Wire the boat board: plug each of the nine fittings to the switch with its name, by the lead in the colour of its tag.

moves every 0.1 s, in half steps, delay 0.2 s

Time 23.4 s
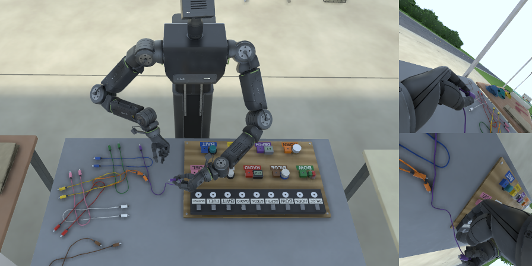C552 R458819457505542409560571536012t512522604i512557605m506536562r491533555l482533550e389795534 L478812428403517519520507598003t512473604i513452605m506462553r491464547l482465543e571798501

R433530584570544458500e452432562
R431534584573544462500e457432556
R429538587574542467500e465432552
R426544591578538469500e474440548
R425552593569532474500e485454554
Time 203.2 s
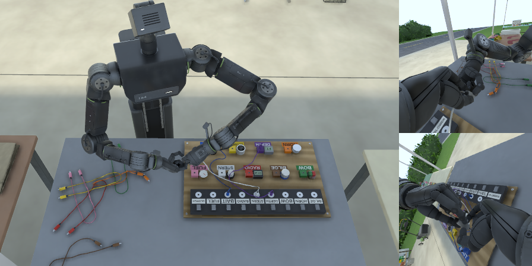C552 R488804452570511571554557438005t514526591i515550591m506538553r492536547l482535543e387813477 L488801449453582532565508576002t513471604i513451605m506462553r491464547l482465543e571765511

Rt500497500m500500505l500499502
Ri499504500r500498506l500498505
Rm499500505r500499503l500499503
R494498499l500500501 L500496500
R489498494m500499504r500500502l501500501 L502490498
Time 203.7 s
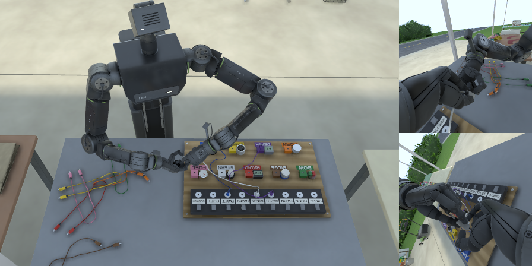C552 R488804452570511571554557438013t514522591i514556591m506538557r492535550l482534545e387813477 L489801449453582532565508576002t513471604i513451605m506462553r491464547l482465543e571765511

R473500482 L513476495
R453504472 L530462492498502498500
R420512473494494501500r500500502l500500501e431472488 L566460497491512492500
R388522479485486503500l500500502e402460492 L604470510483526484500
R361530489478482508500e382448500 L631502528470540475500
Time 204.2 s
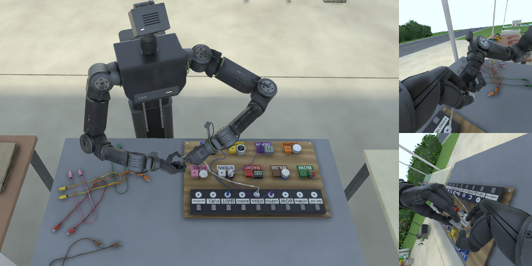C552 R485804449570511571554557438013t514522591i514557591m506537562r492534553l482533548e385812477 L491798448453582531565508576002t513471604i513451605m506462553r491464547l482465543e571764511

R347534500475480513500r500500501e366430507 L642538542460552469500
R338536511477482520500e363420518 L636580551451560463500
R335538516481486525500 L624612553445564460500
R336540523483494531500 L600634548447562460500
R335542527484500536500 L575646540452554465500
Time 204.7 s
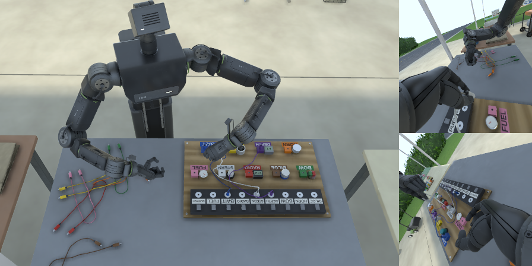C552 R459811446562524575557552436013t514522591i514557591m506537562r492534555l482533550e362802477 L515800453474594523583510555002t513471604i513451605m506462553r491464547l482465543e576760522

R336544531485510540500 L547636530463540474500
R336544533489518545500e392358565 L526612522475526483500
R343544537488528547500e414370580 L509580514486516489500
R351542538490534549500e442408602 L502550509e497510495
R357542539487542552500e473464639 L499528504
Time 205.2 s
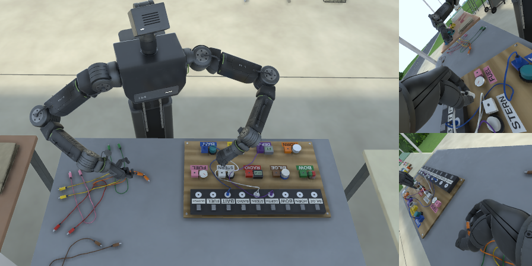C552 R427820450556546569541557429013t514522591i514557591m506537562r492534555l482533550e337780488 L530826459498600498597502523002t513471604i513451605m506462553r491464547l482465543e576765530

R353544541484552558500e508514675
R353546541481562561500e539544694
R356546541479570561500e561546688
R369544542477574561500e571536668
R383542541476574558500
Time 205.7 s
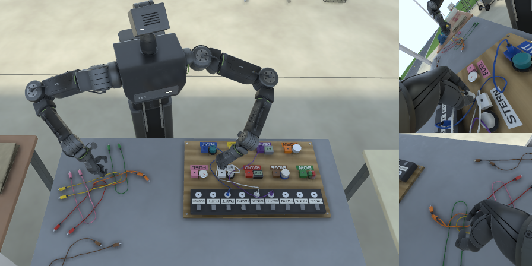C552 R398829456553570547499556417013t514522591i514557591m506537562r492534555l482533550e332774516 L530833460501600495598500519002t513471604i513451605m506462553r491464547l482465543e576766530

R398540538474574558500
R413540537472572555500
R427538534471568551500
R443536529470562547500
R460534524474552537500
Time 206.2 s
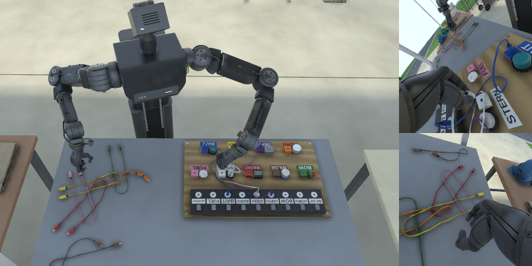C552 R375839461536593510442531425013t514522591i514558591m506537562r492534555l482533550e346781545 L530833460501600495598500519002t513471604i513451605m506462553r491464547l482465543e575766530

R475530521479540530500e587536541
R487524516488526520500e555520522
R494518511e529510510
R497512505497508505500e513506505
R497506504e507504504
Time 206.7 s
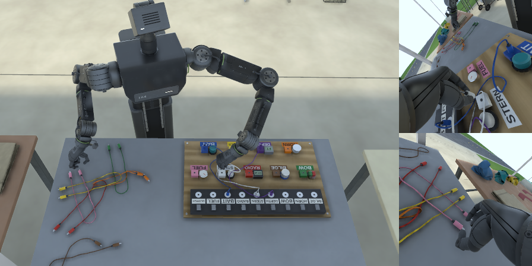C552 R367845465512598487416503446013t514522591i514558591m506537562r492534555l482533550e365789557 L530833460501600495598500519002t513471604i513451605m506462553r491464547l482465543e575766530

hold
hold
R491510496500504500500 L502508502497500505500
R486520491498508500500 L502518500496500509500
R482532486498508500500 L504526501496500509500
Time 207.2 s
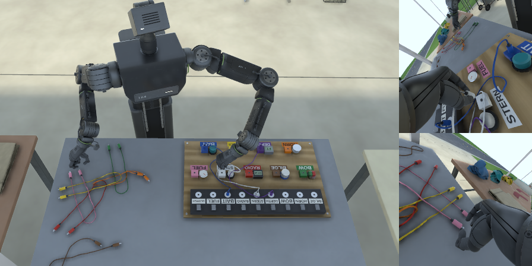C552 R366847465509598485414500448013t514522591i514557591m506537562r492534555l482533550e367790558 L530833460501600495598500519002t513471604i513451605m506462553r491464547l482465543e575766530

R482538486498506500500 L502530502496500507500
R486540491500504500500 L502530502
R491538494 L500526502
R495530497 L500522500
R496524499 L498518502
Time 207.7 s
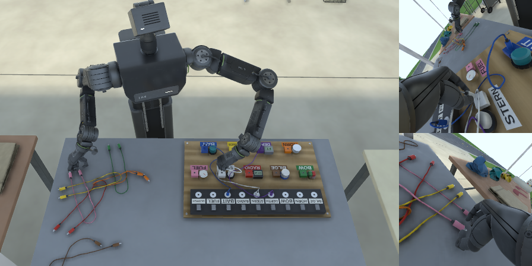C552 R363852463509598484412500452013t514522591i514557591m506537562r492534555l482533550e369793555 L531838460496600493598506519002t513471604i513451605m506462553r491464547l482465543e575768530

R498516500 L498516502
R500510502e496500497 L500514502
R500506502
hold
R498504500
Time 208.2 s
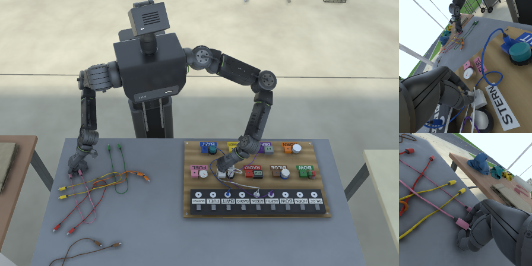C552 R363857463509598484412500452013t514522591i514557591m506537562r492534555l482533550e370795554 L531841460495600492598506519002t513471604i513451605m506462552r491464547l482465543e574770530

hold
hold
Rt499499501 L496508497
Ri500500501 L495510495
hold
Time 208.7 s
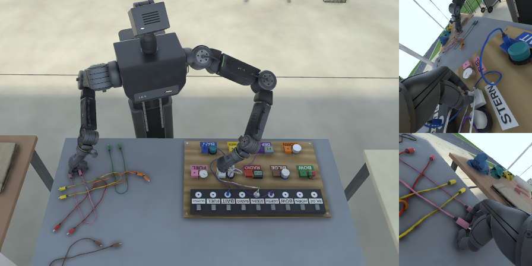C552 R363857463509598484412500452012t515522590i514557591m506537562r492534555l482533550e369795554 L531842460495600492598506520002t513471604i513451605m506462552r491464547l482465543e574770530

hold
L496506499
Rt499499501
hold
hold
Rt498498501 L496510499
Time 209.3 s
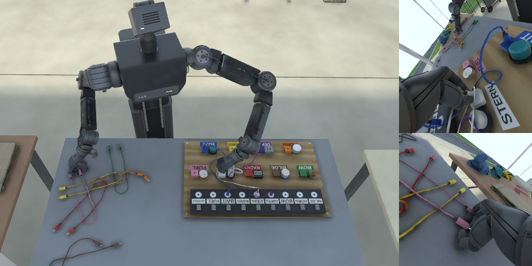C552 R363857463508598484412500452012t515522590i514557591m506537562r492534555l482533550e369795554 L531842459496600492598506520002t513471604i513451605m506462552r491464547l482465543e574771529

L496512499
L496516499
L496516499
L496514499
hold
hold
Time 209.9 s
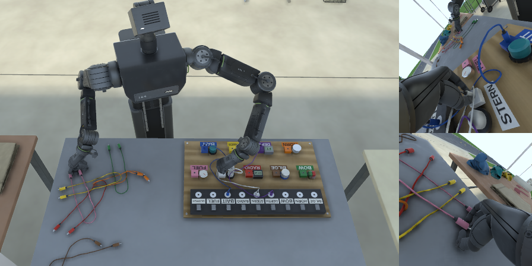C552 R363857463509598484412500452013t514521590i514557591m506537562r492534555l482533550e369795554 L531844459496600492598506520002t513471604i513451605m506462552r491464547l482465543e574771529

L498512500t501486495i502513495
L498514500t502485495i503514495
Ri500501501 L498516500t502484495
hold
hold
Ri499502501
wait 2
L496502501
L496494501t501486495i500513495
L496494501
Rt499499502 L498494502
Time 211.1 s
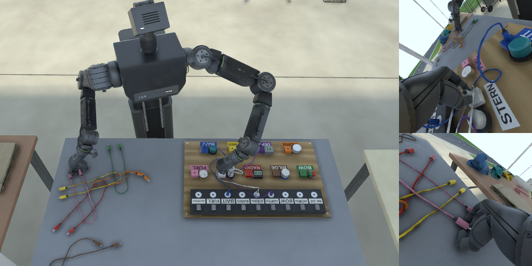C552 R363857463509598484412500452013t514521590i514557592m506537562r492534555l482533550e369795554 L531844459496600492598506520002t513471604i516452605m506462552r491464547l482465543e573772529

Rt500499502 Lt501486496i502512496
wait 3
Rt501501500i500498500
Rt501504500i501495500 Lt501491497i501508497m500500502r500500501l500500501
Lt500501499i499498499m500501505r500501503l501502502
Ri501495500 Lt500508500i498491500m500502507r500502507l500501504
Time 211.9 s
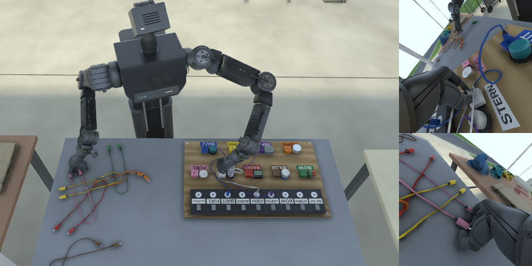C552 R363857463508598484412500452012t514522591i514557592m506537562r492534555l482533550e369795554 L531843459495600492598506519002t513471605i514451606m506462553r491464547l482465543e574771529

Rt500502500i500495500 Lt500508500i498490500m500501508l500501503
Rt500502500i500495500 Lt500508500i499491500
Rt500502500i500495500 Lt500503500i500496500m499500504l500500501
Rt500499500i500500501 Li500499500m499499504r500500502l500500501
Rt500501499i500498499 Lm500500502
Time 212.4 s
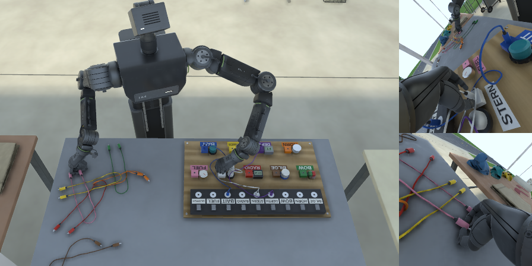C552 R363857463509598484412500452004t514526590i515549592m506537562r492534555l482533550e369795554 L531843459495600492598506519015t512480605i513441605m506464562r492466554l482467547e574771529

Rt501503498i501496497m500500498r500500498l500500498 Li500501500m500499500l500500501
R500502500t501506498i501495497m500500497 Lm500500499l501500501
R501492494r500500497l501500498 Lm500500499l501500501
R503478486i501494498m500500497l501500498 Ll500500501
R506452471i501495499m500500497r500500498 Ll500500501
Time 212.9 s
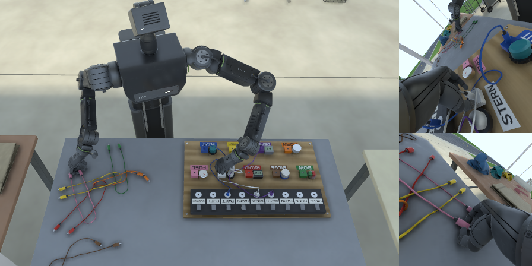C552 R363857463508598484412500452003t515527589i516548590m506537560r492534554l482533548e369795554 L530843459495600492598506519015t512480605i513441605m505463563r492466556l482467548e574771529

R509426455495500505500t500503500i500497500r500500498l500500498
R515396438481498521500t500502499i500498499m500500497r500500498l500500498e497524467
R517376428467498540500r499500498e513532468
R518364424452498555500r499501499l500501499e528536473
R518362426440500563500t501504499i501496498r499501499e538538475
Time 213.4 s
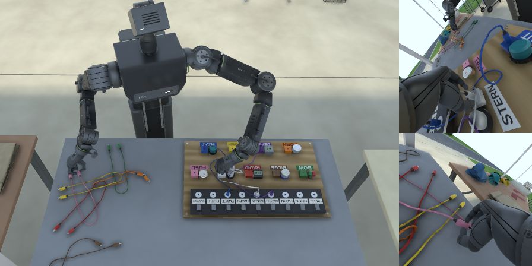C552 R364845455503598479413493452003t515526590i515548592m506537556r492534551l482533546e368797550 L530843459496600492598506519015t512480605i513441605m505463563r492466556l482467549e574771529

R515364430431500565500m500501499r500501499l500501499e538536475
R512366433427500564500t501505499i501495498r500501498e532534472 L498500502
R510368435425498564500t501506498m500501498l500501498e520530465
R509368437422496561500i501494497r500501498e505526456
R507366438421492557500t500506497e487522446
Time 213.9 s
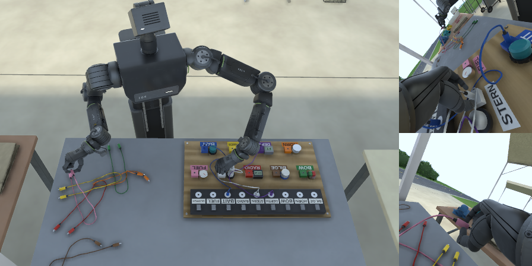C552 R366818439467575443426442466003t515527590i516548591m506538554r492535549l482534544e373804545 L530843459495600492598506519015t512480605i513441605m505463563r492466556l482467549e574771529

R506362440419488555500t500507497i501493496e469518434
R502356441419484553500i501493497e449510422
R500350441420480551500e435502411
R495346444425476548500e422488404
R495342446429472544500
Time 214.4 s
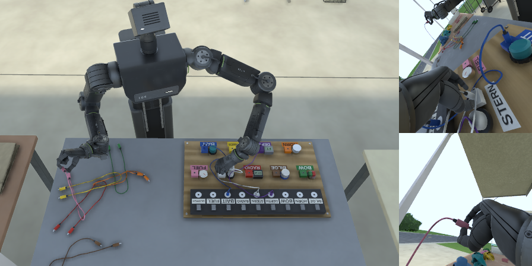C552 R367789426452520414455411504003t514527590i515548592m506538553r492536547l482535543e371809534 L530843459495600492598506519015t512480605i513441605m505463563r492466556l482467549e574771529

R492338451438468542500
R491336457446468542500
R491338463455468540500
R492342472462472535500
R492354478471474531500
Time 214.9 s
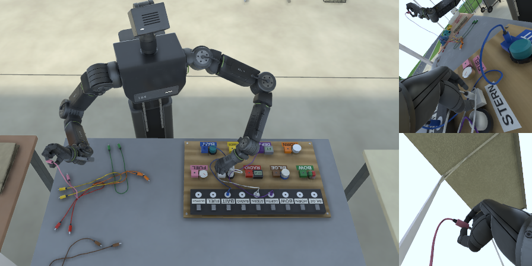C552 R366760416469472409475410536003t514527590i515547592m506538553r492536547l482535543e355804515 L530843459495600492598506519015t512480605i513441605m505463563r492466556l482467549e574771529

R494366482478478528500
R495378487483482523500
R494388491488486520500
R493396494490488518500
R495398497490490516500
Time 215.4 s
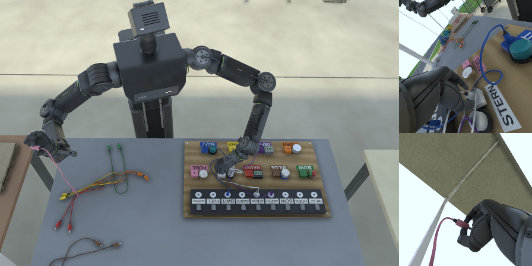C552 R366728410495449414487415551003t514527590i515547592m506538553r492536547l482535543e342792502 L530843459495600492598506519015t512480605i513441605m505463563r492466556l482467549e574771529

R496398497493492513500
R496398499494494509500
R498398502497496505500e481456465
R497398504
R499402506
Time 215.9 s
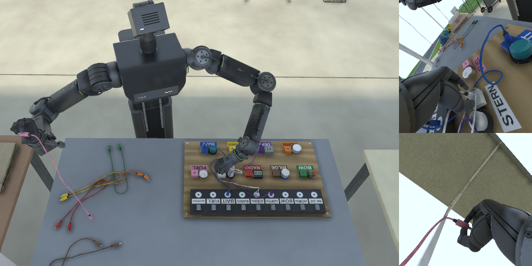C552 R365708409505445417492417555003t514527590i515547592m506538553r492536547l482535543e337782495 L530843459496600492598506519015t512480605i513441605m505463563r492466556l482467549e574771529

R499410506
R499426506t502507497
R499444506
R501462506
R501478506
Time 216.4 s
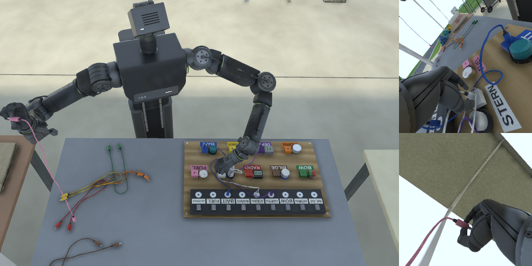C552 R365691409506445417492417555003t514527590i515547592m506538553r492536547l482535543e334775488 L530843459496600492598506519015t512480605i513441605m505463563r492466556l482467549e574771529

hold
R499494504t502505498i501495497
Rt502503499i501497498m500500501
Rt501503499m500499502r500500501l500499501
Rr500500502l500499502
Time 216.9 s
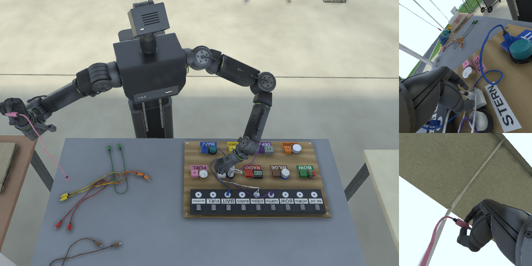C552 R365687409506444417492417555003t515527590i515548592m506538553r492536547l482535543e334773487 L530843459496600492598506519015t512480605i513441605m505463563r492466556l482467549e574771529

Rm500499502r500499502
hold
hold
R503498505
hold
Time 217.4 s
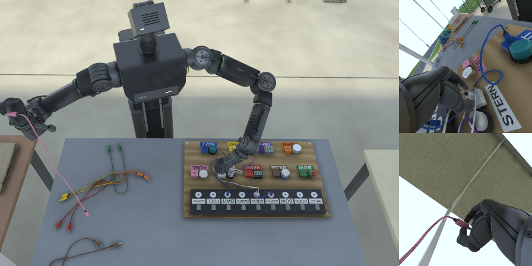C552 R365687409506444417492417555003t515527590i516548592m506537556r492535549l481534545e334773487 L530843459496600492598506519015t512480605i513441605m505463563r492466556l482467549e574771529

R503498507
hold
hold
hold
hold
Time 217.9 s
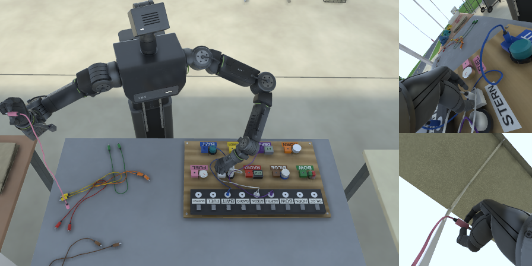C552 R365687410506444417492417555003t515527590i516548592m506537556r492535549l481534545e334773487 L530843459496600492598506519015t512480605i513441605m505463563r492466556l482467549e574771529

hold
hold
hold
hold
hold
